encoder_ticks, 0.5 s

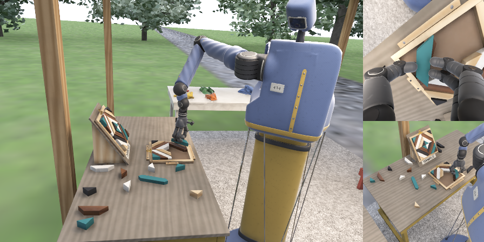R joints 76 132 -124 135 -49 -22 82, 58 -624 913, 0 0 -100, 100 0 0, 25, tips 0 -25 159, 15 23 160, -15 23 161. Torso joints 867. Base. Camera 1479 119 1659, -83 -44 -35, -49 87 6
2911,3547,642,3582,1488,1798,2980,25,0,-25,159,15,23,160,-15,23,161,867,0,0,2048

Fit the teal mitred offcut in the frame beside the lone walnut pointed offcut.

2914,3584,623,3559,1504,1809,2999,11,0,-15,154,15,15,157,-15,15,157,867,0,0,2048
